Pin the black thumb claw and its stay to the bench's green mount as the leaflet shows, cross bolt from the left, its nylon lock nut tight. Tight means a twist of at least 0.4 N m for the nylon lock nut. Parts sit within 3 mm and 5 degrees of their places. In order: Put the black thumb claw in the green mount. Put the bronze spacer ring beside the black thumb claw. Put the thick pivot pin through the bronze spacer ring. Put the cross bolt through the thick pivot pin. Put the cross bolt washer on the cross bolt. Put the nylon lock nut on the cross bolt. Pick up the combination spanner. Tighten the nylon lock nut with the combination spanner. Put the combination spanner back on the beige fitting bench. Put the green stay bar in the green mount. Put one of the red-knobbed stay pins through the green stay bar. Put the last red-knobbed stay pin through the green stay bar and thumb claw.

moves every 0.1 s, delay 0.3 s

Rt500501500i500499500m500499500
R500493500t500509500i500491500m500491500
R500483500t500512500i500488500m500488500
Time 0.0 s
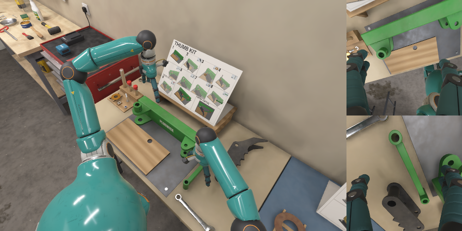C549 R526698345500600501457499590126t500425646i512574647m488574647e549650274 L473649416500600500542500409126t500575645i512426647m488426647e405613397

R500467500t500511499i500489499m500489499
R500453499t500508499i500491499m500491499
R504451493t500506500i500496500m500496500e491466493 Le500500500
R510460484t500500501i500498500m500498500e495468483
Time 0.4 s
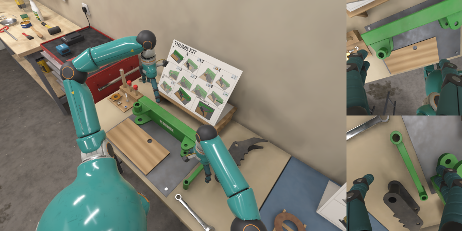C549 R526690344500600501457499590108t500437646i512562647m488562647e548646274 L474649416500600500542500409126t500575645i512426647m488426647e405613397

R517473470500501500500t500508502i500489501m500489501e503478469
R524488458500502500500t500501500i500498500m500498500e509486455
R529496451t500501499i500498500m500498500e511493448
R530499448500501500500i500504500m500504500
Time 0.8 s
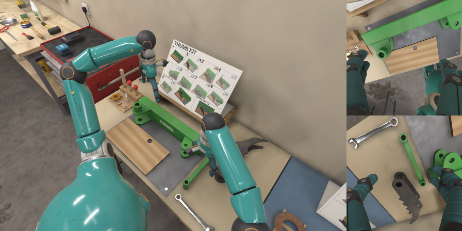C549 R530672337500600501458499591096t500442647i512555647m488555647e546633266 L473649417500600500542500409126t500575645i512426647m488426647e405613397

R529500448499502501500
R530500447
R530500448500501500500e500506449
R530500447500502500500e496505451
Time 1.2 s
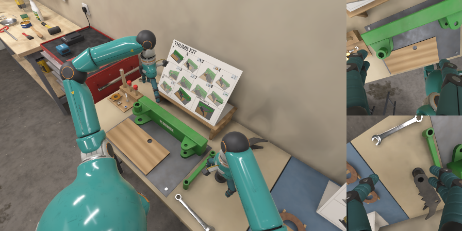C549 R543672315500600501460499592095t500443646i512555647m488555647e551634243 L473649416500600500542500409126t500575645i512426647m488426647e405613398

R530499448499502500500e493506454
R530500448e491507457
R529500449499502500500
R529499449
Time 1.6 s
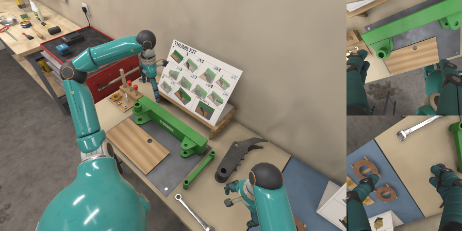C549 R557671292500600501462499593096t500443646i512555647m488555647e550637221 L473649416500600500542500409126t500575645i512426647m488426647e405613398

R525500457
R518500469500501499500
R510500483
R504500494
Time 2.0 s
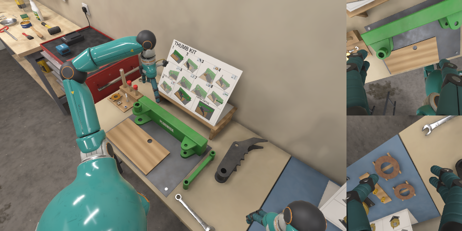C549 R569671271500600501464499593096t500443646i512555647m488555647e545640205 L473649416500600500542500409126t500575645i512426647m488426647e405613398

hold
hold
hold
B500502502
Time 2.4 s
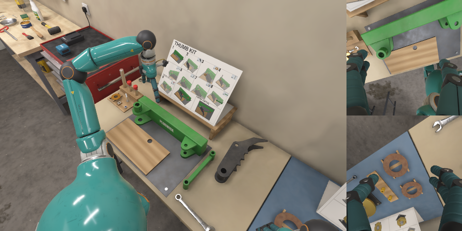C549 R572671266501600501465499593096t500443646i512555647m488555647e544641202 L473649417500600500542500409126t500575645i512426647m488426647e405613397

B499506509
B498513518
B496519526
B495524533
B494528539
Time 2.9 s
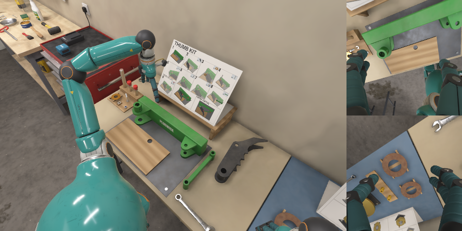C549 R572672270501600501463499593096t500443646i512555647m488555647e545640207 L470649418499600500544500410126t500575645i512426647m488426647e400613399

B494531544
B494533547
B493535549
B493534548
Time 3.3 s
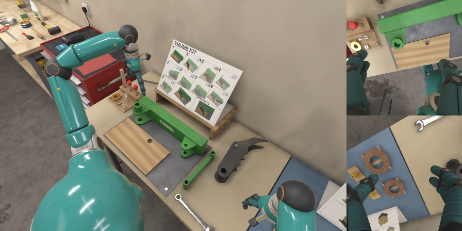C549 R565671294501600501453500588096t500443646i512555647m488555647e545640230 L449649430500600500553500415126t500575645i512426647m488426647e380613404

B493532545
B494529541
B495525536
R501500499 B496520529
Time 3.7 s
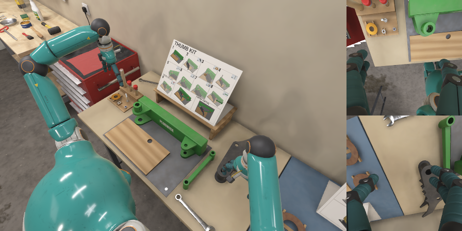C549 R553671325501600501441500581096t500443646i512555647m488555647e543640259 L417649443500600500565500424126t500575645i512426647m488426647e353613406

B497515521
B499509512
hold
hold
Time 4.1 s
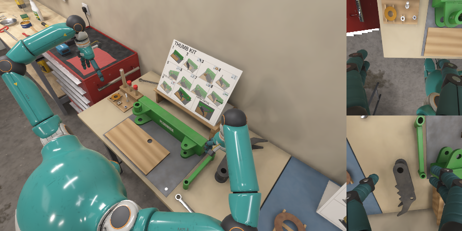C549 R542671345501600501433500574096t500443646i512555647m488555647e539640276 L395649449500600500573500431126t500575645i512426647m488426647e337613406

hold
hold
hold
hold
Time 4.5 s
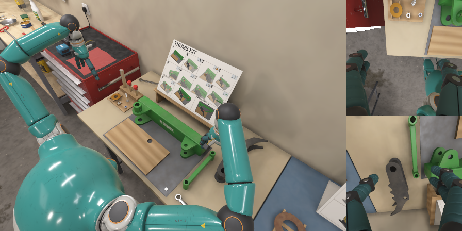C549 R541671348501600501432500573096t500443646i512555647m488555647e538640278 L393649450500600500573500432126t500575645i512426647m488426647e336613406

hold
hold
hold
L500501500499499499500
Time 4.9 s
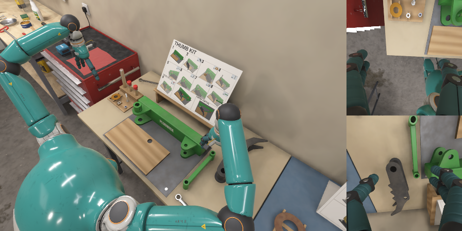C549 R540671348501600501432500573096t500443646i512555647m488555647e538640278 L392649450500600500573500432126t500575645i512426647m488426647e336613406

L500502500499498498500
L500504500498497496500
L500505499497496494500
L501507499496495493500
L503508498495494493500
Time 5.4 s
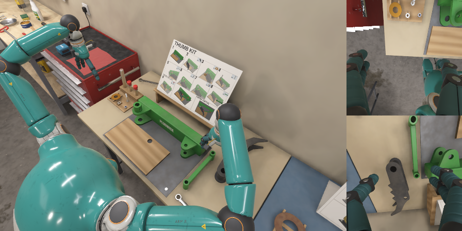C549 R540671348500600501432500573096t500443646i512555647m488555647e538640278 L392650450502600499575498434126t500575645i512426647m488426647e334614407

L505509497494493492500e489516510
L508510497492492490500e488521512
L510511495490493490500e490522514
L514511493489493490500e491523515
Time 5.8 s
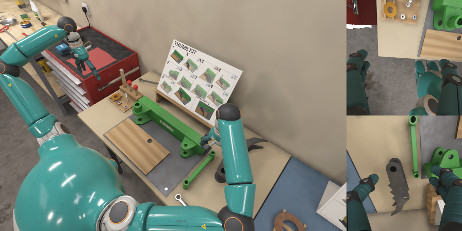C549 R540671348500600501432500573096t500443646i512555647m488555647e538640278 L393653449513599493579485441126t500575645i512426647m488426647e329620410

L518510491488493490500e493525517
L522510488486494491500e497527519
L525509487485493492500e501527520
L526508486484492494500e505527522
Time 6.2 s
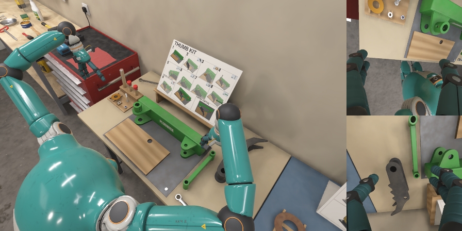C549 R540671348501600501432500573096t500443646i512555647m488555647e538640278 L399657446530593481581465454126t500575645i512426647m488426647e325630416

L526507488484490499500
L525507490484487504500
L523508493484484508500e517518520
L523507494485483511500e520512518
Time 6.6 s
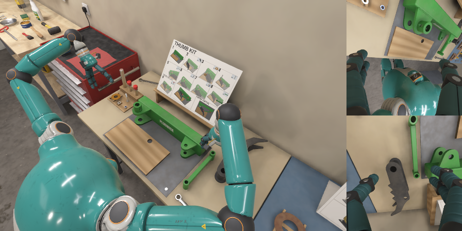C549 R540671348501600501432500573096t500443646i512555647m488555647e538640278 L410661440542583464581448474126t500575645i512426647m488426647e328642426

L524506493486483513500e524509518
L525505491488483515500e526508517
L527504489490483517500e529504516
L528503487492483517500e531500514
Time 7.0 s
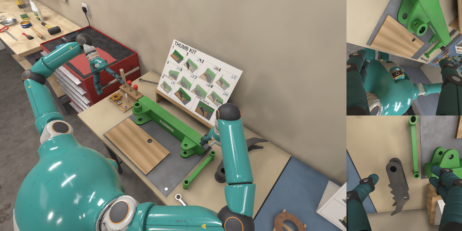C549 R540671348501600501432500573096t500443646i512555647m488555647e538640278 L421664436541580455590457506126t500575645i512426647m488426647e337649435

L528501485493483517500e532494511
L526501483495483518500e533492509
L526499482498482518500e534490507
L525499482501482517500e533487504
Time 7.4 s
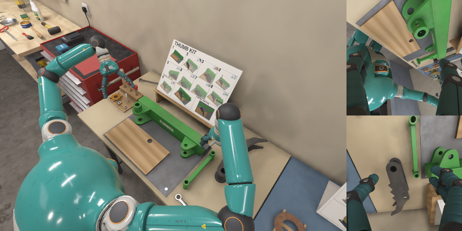C549 R540671348501600501432500573096t500443646i512555647m488555647e538640278 L433666431532582453592484534126t500575645i512426647m488426647e351649441

L523498481502482517500e533483501
L521497481504482516500e531480498
L519496482506482515500e530480496
L517496483507482513500e527478493
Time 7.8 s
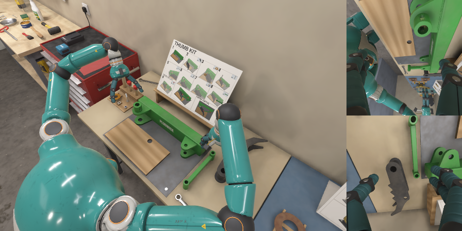C549 R540671348501600501432500573096t500443646i512555647m488555647e538640278 L444666423521588458581508558126t500575645i512426647m488426647e365643443

L515496485508482511500e523480492
L513495486508483509500e521478490
L511495487509483508500e519478489
L510496489509484507500e517481489
